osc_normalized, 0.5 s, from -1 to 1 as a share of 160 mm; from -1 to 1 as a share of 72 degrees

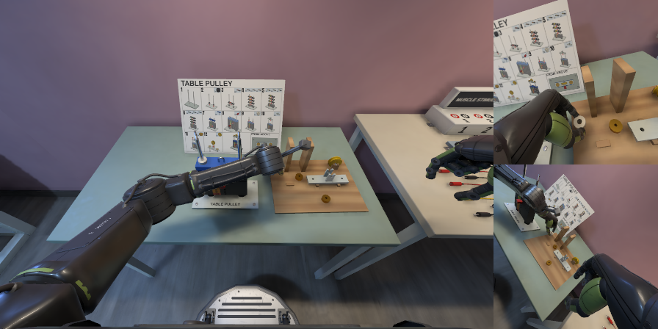R 312 -400 283, 1 0 -100, 91 42 1, 24, tips 15 20 124, 15 74 126, 6 43 74, -10 40 66, -21 39 59. L 536 -119 67, 9 -37 -92, -97 -24 0, 10, tips 15 -28 124, 15 -63 126, 7 -44 67, -10 -40 59, -21 -40 54. Base. Head 0 49. Camera 99 -3 584, 66 0 -75, 0 -100 0

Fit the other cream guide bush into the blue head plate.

[0.000, 0.000, 0.000, 0.000, 0.000, 0.000, 0.51, 0.000, 0.000, 0.000, 0.000, 0.000, 0.000, 0.000, 0.000, 0.000, 0.000, 0.000, 0.000, 0.000, 0.000, 0.000, -0.073, 0.155, 0.766, 0.007, 0.003, -0.066, 1.00, 0.000, 0.000, 0.000, 0.000, 0.000, 0.000, 0.001, -0.007, -0.019, -0.005, -0.010, -0.017, -0.003, -0.007, -0.014, 0.000, 0.000, 0.000, 0.000, 0.000]
